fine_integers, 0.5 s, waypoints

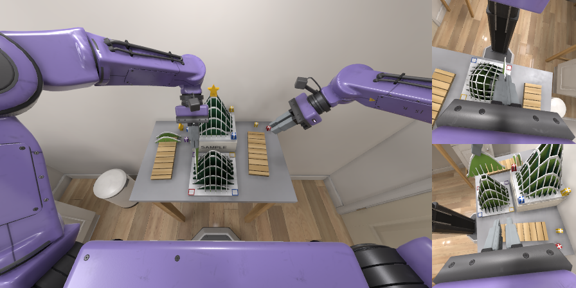R 458 -201 1132, 0 64 -77, 100 0 0, 13. L 400 71 1115, -56 -2 -83, -3 100 0, 2. Base. Head 0 54. Camera 122 0 1502, 58 0 -81, 1 -100 0
45781,-20105,113152,-18130,-18207,-6643,1346,40049,7074,111465,449,-25426,116,172,0,0,0,61,9506

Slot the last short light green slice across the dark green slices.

45843,-20071,113133,-18131,-18204,-6637,1346,39817,6686,108511,6,-25428,-23,44,8,1,3,79,9488
